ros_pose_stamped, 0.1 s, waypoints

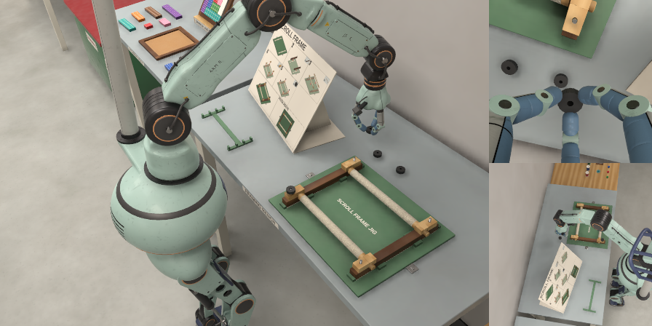R 544 -173 127, 1 0 -100, 19 98 0, 21, tips 0 -18 147, 16 9 146, -16 9 146. Base. Camera -298 -1018 1047, 33 67 -66, 86 -51 -10
pose: {position: {x: 0.5440, y: -0.1727, z: 0.1272}, orientation: {x: 0.097, y: 0.995, z: 0.001, w: 0.003}}
gripper: {position: 0.0209}
thumb: {thumb_x: 0.0000, thumb_y: -0.0185, thumb_z: 0.1467}
index: {index_x: 0.0159, index_y: 0.0086, index_z: 0.1463}
middle: {middle_x: -0.0162, middle_y: 0.0094, middle_z: 0.1462}
base: {forward: 0.0000, left: 0.0000, turn_left: 0.000}

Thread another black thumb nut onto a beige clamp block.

pose: {position: {x: 0.5029, y: -0.1856, z: 0.1243}, orientation: {x: -0.154, y: 0.988, z: -0.002, w: 0.000}}
gripper: {position: 0.0062}
thumb: {thumb_x: 0.0000, thumb_y: -0.0134, thumb_z: 0.1447}
index: {index_x: 0.0090, index_y: 0.0041, index_z: 0.1428}
middle: {middle_x: -0.0094, middle_y: 0.0056, middle_z: 0.1433}
base: {forward: 0.0001, left: 0.0005, turn_left: 0.000}
